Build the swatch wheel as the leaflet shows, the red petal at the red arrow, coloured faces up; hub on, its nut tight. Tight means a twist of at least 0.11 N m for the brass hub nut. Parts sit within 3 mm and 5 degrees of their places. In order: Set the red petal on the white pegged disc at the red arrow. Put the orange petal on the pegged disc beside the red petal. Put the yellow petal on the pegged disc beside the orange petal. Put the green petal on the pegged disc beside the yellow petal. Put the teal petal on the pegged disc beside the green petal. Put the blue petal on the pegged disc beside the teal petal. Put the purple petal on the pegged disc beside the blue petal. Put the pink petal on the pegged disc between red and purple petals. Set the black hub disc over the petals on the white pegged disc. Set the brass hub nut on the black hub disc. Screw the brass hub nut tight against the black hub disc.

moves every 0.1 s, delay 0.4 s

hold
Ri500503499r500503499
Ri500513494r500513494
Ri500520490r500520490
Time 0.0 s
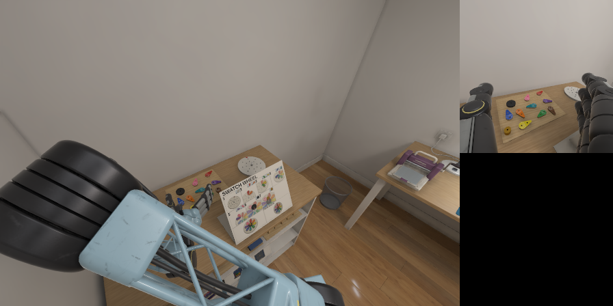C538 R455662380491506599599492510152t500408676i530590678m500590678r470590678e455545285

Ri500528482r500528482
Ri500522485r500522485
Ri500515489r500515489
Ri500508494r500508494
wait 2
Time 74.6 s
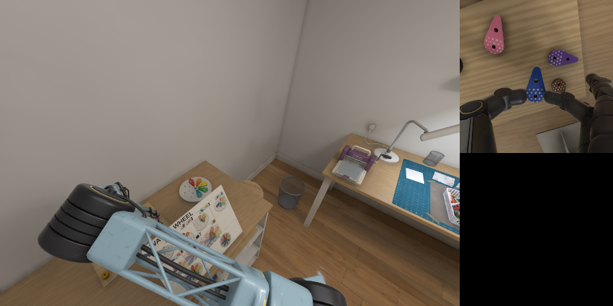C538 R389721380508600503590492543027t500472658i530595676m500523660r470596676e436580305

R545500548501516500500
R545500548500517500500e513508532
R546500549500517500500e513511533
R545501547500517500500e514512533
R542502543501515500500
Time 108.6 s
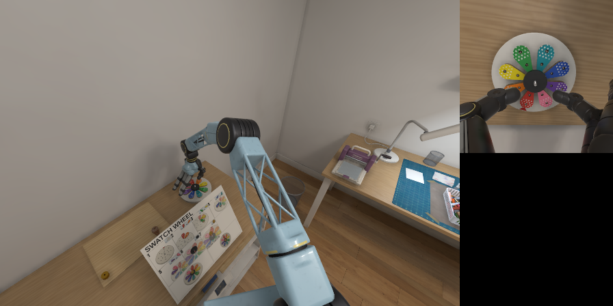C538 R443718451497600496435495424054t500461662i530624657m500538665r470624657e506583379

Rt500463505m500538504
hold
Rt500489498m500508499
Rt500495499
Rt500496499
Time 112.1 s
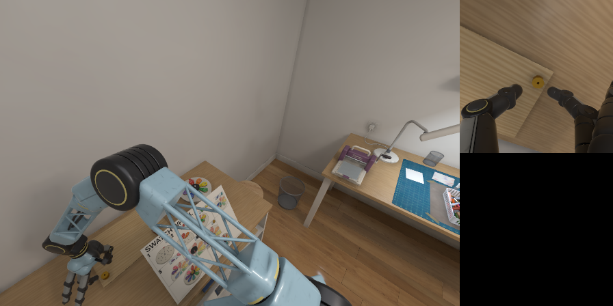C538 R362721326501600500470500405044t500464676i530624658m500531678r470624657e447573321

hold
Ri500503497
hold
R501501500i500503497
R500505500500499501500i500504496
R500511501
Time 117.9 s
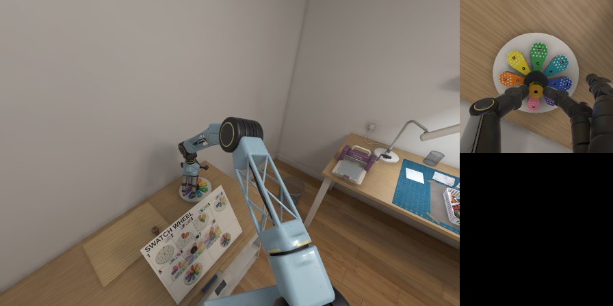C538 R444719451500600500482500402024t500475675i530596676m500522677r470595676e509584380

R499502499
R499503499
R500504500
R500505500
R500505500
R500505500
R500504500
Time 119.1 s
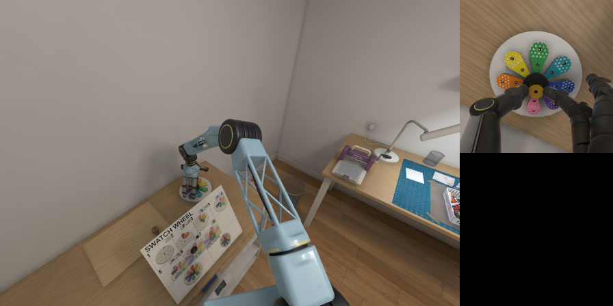C538 R443722451500600500481500402024t500475675i530596676m500522677r470595676e508587381

R500501500499511500500
R500501500499524500500
R500501500500537499500
R500501500500545499500
R500501500500549500500
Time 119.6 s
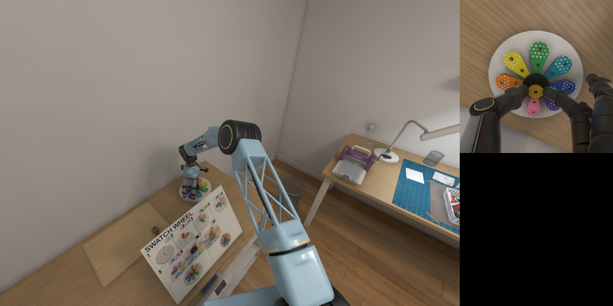C538 R443723451500600500481500402024t500474675i530596676m500521677r470595676e508587381

R500501500500550500500
R500501500500551500500
R500501501500552500500
R501501501500553500500
R501501501499553499500
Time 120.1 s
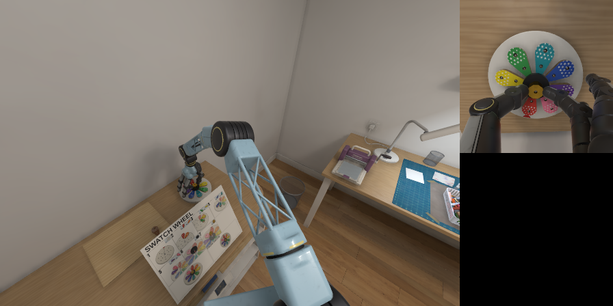C538 R443723451500600500421500438023t500474675i530596676m500521677r470595676e502585378

R501501501499552499500
R501501500500552500500
R501501500501553500500
R502501500500553500500
R502501501500552499500
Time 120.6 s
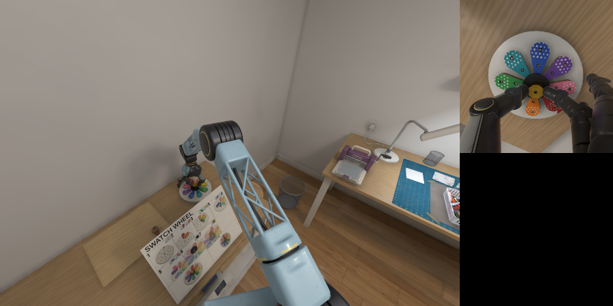C538 R443723451500600499403500525023t500474675i530596676m500521677r470595676e493584374

R502501500500552499500e478504489
R502501500500551499500
R502502500500551500500
R502502500500550500500
R502501500500550500500
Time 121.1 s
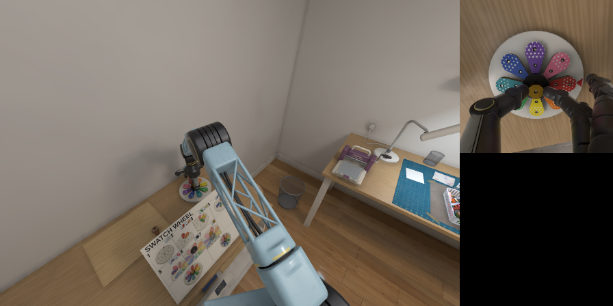C538 R443723451500600500470500595024t500475675i530596676m500521677r470595676e482584367

R502501500500550499500
R502501500500550499500
R502502500500550499500
R502502500500550500500
R502502499500550500500
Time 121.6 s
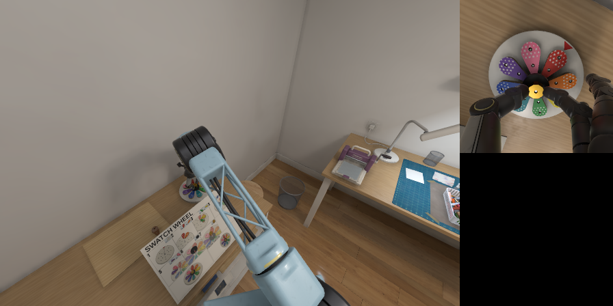C538 R443723451500600500555501583023t500475675i530596676m500521677r470595676e473586362

R502502499500549499500e482510489
R502502499500548499500
R502502500500548499500
R502502500500548500500
R502502500500543499500
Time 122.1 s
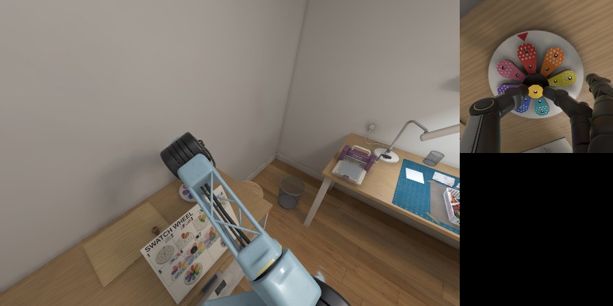C538 R443723451500600500599500510023t500474676i530596676m500521676r470595676e465590357

R502502500500536499500
R502502500500523499500
R502502500500511500500
hold
hold
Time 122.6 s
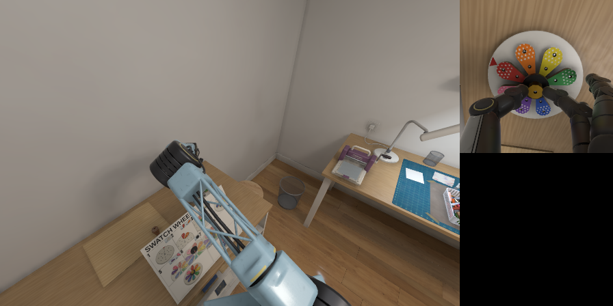C538 R443724451500600500582500442023t500474676i530596676m500520676r470595676e460593354

R502501500t500507498m500492498
R502501500500497499500t500502499m500498499
R502501500500488499500t500499500m500501500
R502501500500477500500
R502500501500464500500t500499500m500501500e508495506
R501500500500456500500m500501500
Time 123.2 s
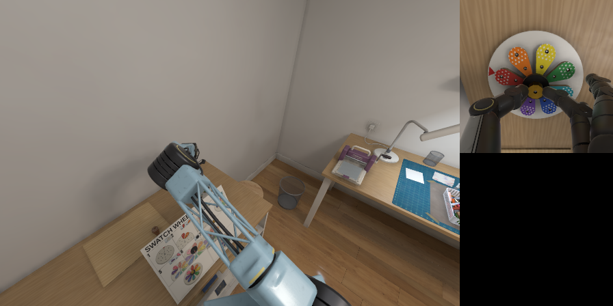C538 R443723451500600500572500431024t500474676i530596676m500521677r470595676e459594353

R500500500500452500500t500497500m500503500
R501499500500452500500t500497500m500504500
R501499501500452500500t500497500
R500499500499451500500t500499500i500510495m500504501r500510495
R499499501499451501500i500517491m500503501r500517491
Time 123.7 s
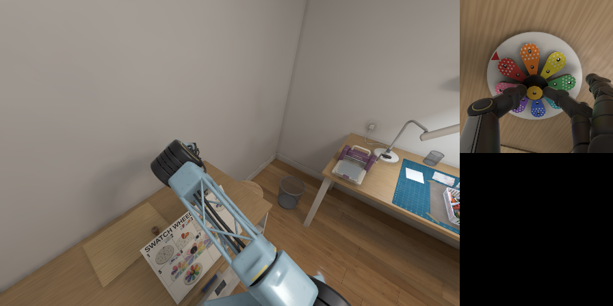C538 R444724451500600500595500470028t500471676i530596676m500522677r470595676e461592355

R500499501500451501500i500517490m500503501r500520488e514493509
R500500501500450501500i500516489m500503501r500516489
R499500499500450500500i500514490r500513490
R500500501500450500500i500511492r500510492
R500499500500450501500
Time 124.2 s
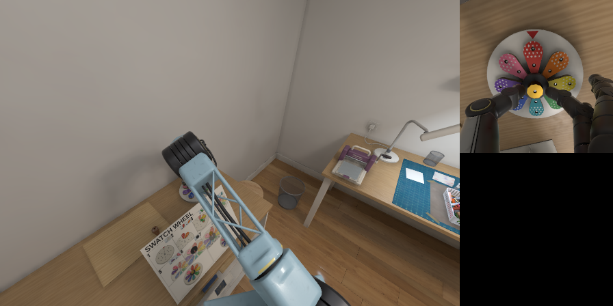C538 R444723451500600500580500560036t500468676i530607670m500527677r470606671e471587361

R500499500500450501500i500502498
R500499500500451500500i500501499
R499500500500450500500r500501499
R499500500500449500500i500504496
R500500500499448500500i500503497
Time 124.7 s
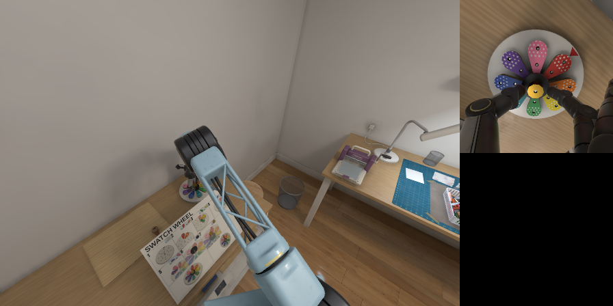C538 R444724451500600500513500599038t500468676i530624658m500530678r470623658e477585365

R500499499499448500500
R499500499500448501500i500503497
R500500499500448501500e516500508
R500500500500448500500
R499500500500448500500
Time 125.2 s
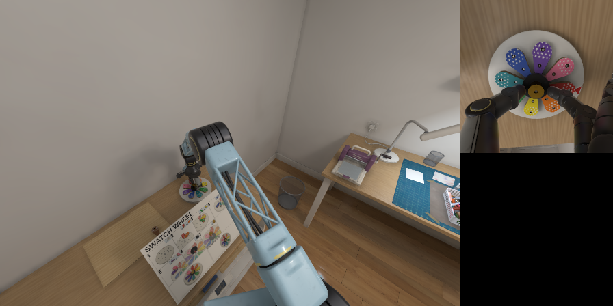C538 R443724451501600500423501564039t500468676i530622659m500530678r470624657e488584371

R500500500500449500500
R501500499500449501500
R501500499500450501500
R500500499500450500500
R500499499500451500500
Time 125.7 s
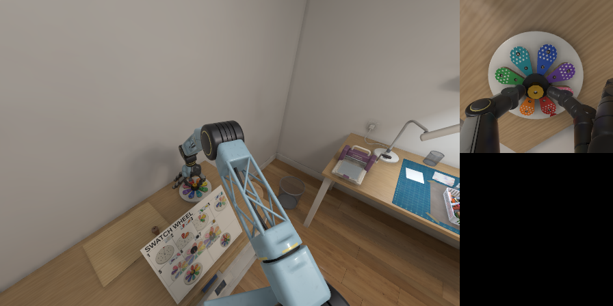C538 R443723451500600500403500477039t500468676i530622659m500530678r470624657e497585376

R500499500500451500500
R501499500500451501500
R501500500500453501500
R501500500500461500500
R500500500500472500500
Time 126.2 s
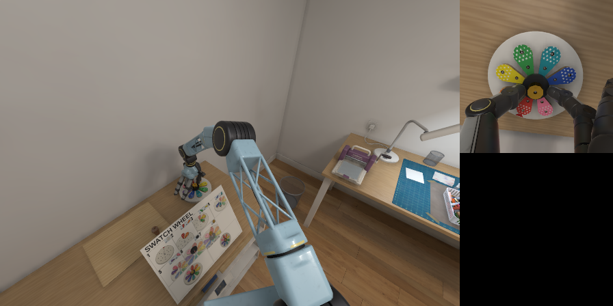C538 R443724450500600500449500414039t500468676i530622659m500530678r470624657e504586379

R499500500500486500500
hold
hold
Rt500501500i500503497m500498500
Rt500505500m500495500
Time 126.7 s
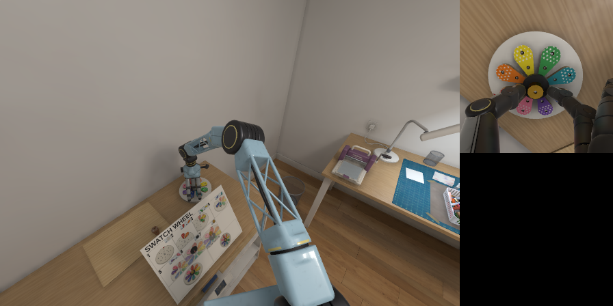C538 R443723451500600500520500402039t500468676i530622659m500530678r470624657e511589383

hold
R501500500t500505500i500503497m500495500
Rt500505500m500495500
Rt500501500m500498500
Rt500503499i500502498m500495498r500498502
Rt500507497i500499501m500490496r500493506
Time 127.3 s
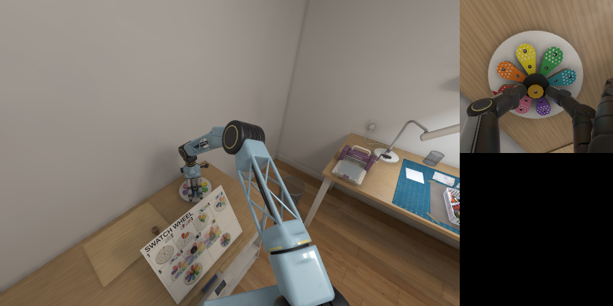C538 R443723451500600500523500403031t500472676i530621660m500526678r470624657e512589383

Rt500510497i500495504m500487495
Rt500509497i500493506r500492506
R500499500t500510497i500492506m500487496r500492506
Ri500493505r500492506
R500499500500501500500i500495503r500492505
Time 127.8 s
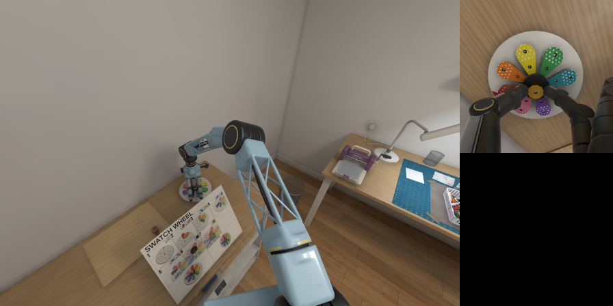C538 R444724451500600500523500403025t500474676i530619662m500522677r470621660e512589383

R500499500500509500500t500507498i500498501m500491497r500492505
R500499500500520500500t500504499i500501499m500495499r500492505
R500499500500534500500i500505496r500492505
R500499500500544500500t500506499m500493498
R500500500500549500500t500507498i500506496m500491497r500495502
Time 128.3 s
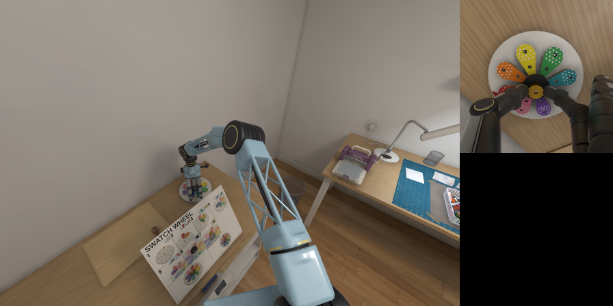C538 R444724451500600500522500402024t500474676i530606672m500521677r470609669e512590383

R500500500500550500500t500508497i500505497m500489496r500497501
R500500500500550499500t500509497m500487495r500497501
R500500500500550499500m500486495r500496502
R500500500500550500500
R500500500500550500500
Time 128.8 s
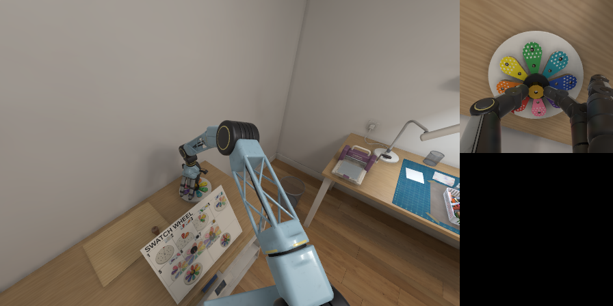C538 R443724451500600500455500411025t500474676i530604673m500522678r470599674e506587381

R500500500500549500500
R500500500500550499500
R500500500500551499500
R501500501500552500500
R501500501500552500500
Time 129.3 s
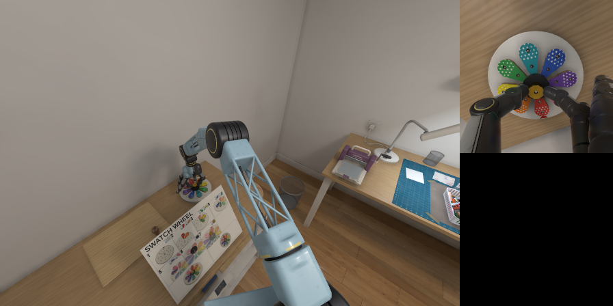C538 R443724451500600500402500479024t500475676i530608670m500522677r470595676e497585376

R501500501500552500500e478501489
R501500500500552499500
R501500500500552499500
R501500500500551500500
R502500500500550500500
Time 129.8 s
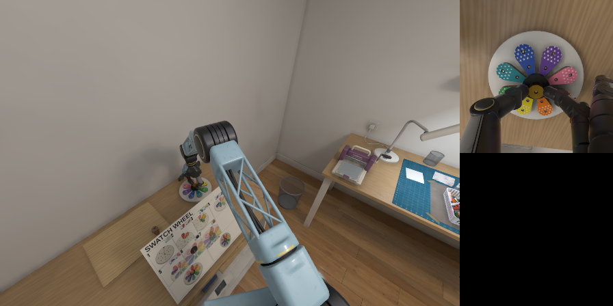C538 R443724451500600500430500571024t500475676i530608670m500522677r470595676e486584370

R502500500500550499500
R502501500500550499500
R502501500500550500500
R502500500500550500500
R502500500500550500500
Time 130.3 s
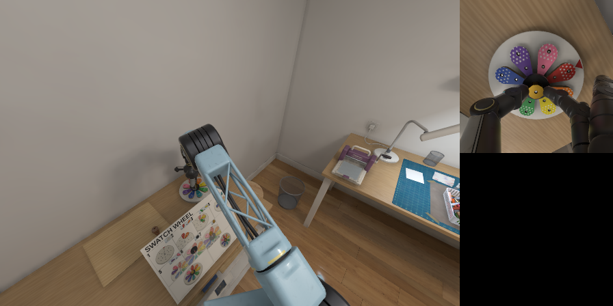C538 R443724451500600500503500600024t500475676i530608670m500522677r470595676e479585366

R501501500500549499500
R502501499500549499500
R501501499500549499500
R501501500500549500500
R501501500500548500500t500510496m500489496
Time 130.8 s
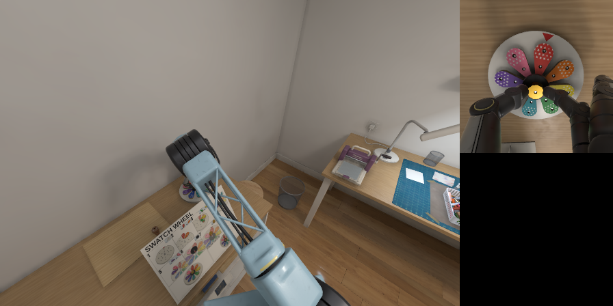C538 R444724451500600500580500560024t500474676i530608670m500521677r470595676e471587361

R501501500500547500500e484511490
R501501500500546499500
R501500500500540499500
R502501500500532500500
R502500500500518500500
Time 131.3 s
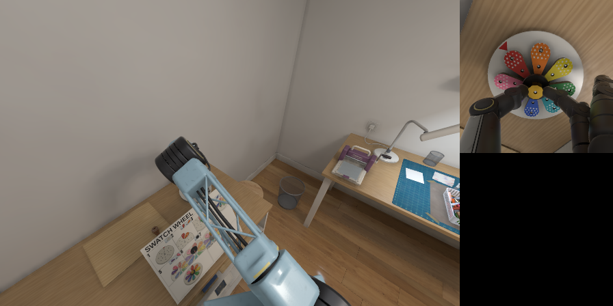C538 R443724451500600500596500470024t500474675i530608670m500521677r470595676e462592355

hold
hold
hold
Rt500505499m500494499
R501499500500498500500t500501500m500499500
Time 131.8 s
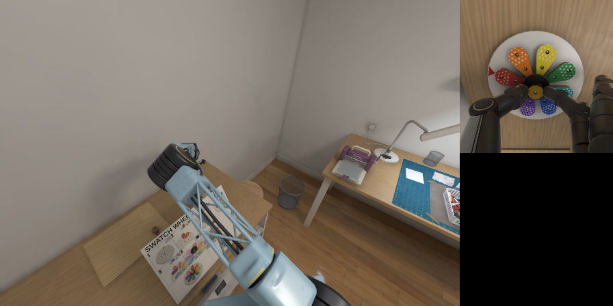C538 R443724451500600500572500431024t500474675i530608670m500521677r470595676e458595353

R501499500500488500500t500499500m500501500
R501500500500476500500
R501500500500464500500t500499500m500501500
R500500500500457500500m500501500
R500499500500453500500t500496500m500504500
R501499500500452500500t500496499
R500499500500452501500t500496499
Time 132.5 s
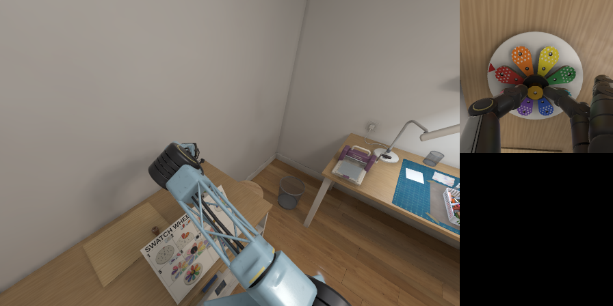C538 R444724451500600500582500443027t500472676i530608670m500522678r470595676e460594354

R500500500500451501500t500499500i500506496m500504500r500511494e513493508
R500500500500450500500i500507495r500517491
R499499500500450500500r500520488
R499498500500450500500i500510492m500502500r500516489
R501500501499451501500i500509492r500513490
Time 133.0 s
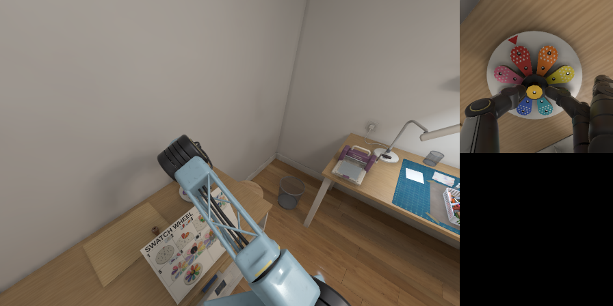C538 R444724451500600500598500520035t500468675i530608670m500526678r470595676e466590358

R500500500499451501500i500509492r500510492
R500500500500450500500i500505496
R499499500500450500500i500506494
R499499499500450500500i500505496
R500500500500450501500r500501499
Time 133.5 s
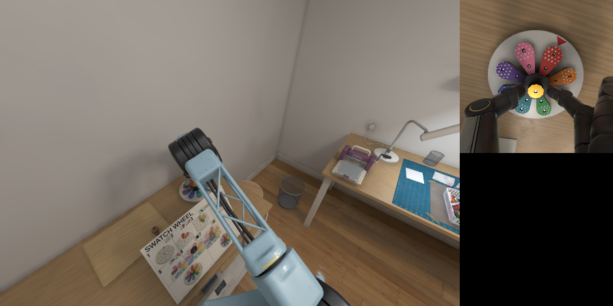C538 R444724451500600499539500592038t500468676i530618663m500530678r470620661e475586364

R501500499500449501500i500502498
R500500500500448500500
R499499500500448500500e515500509
R499500500499448500500
R500499500500448500500
